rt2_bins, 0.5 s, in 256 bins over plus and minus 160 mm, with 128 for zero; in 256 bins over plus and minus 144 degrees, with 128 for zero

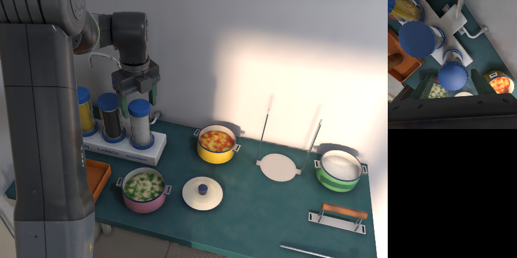R 586 60 974, 0 0 -100, 79 -62 0, 74. Camera -82 -210 1602, 70 13 -70, 21 -98 4

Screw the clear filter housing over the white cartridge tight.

0 100 120 190 128 128 128 24
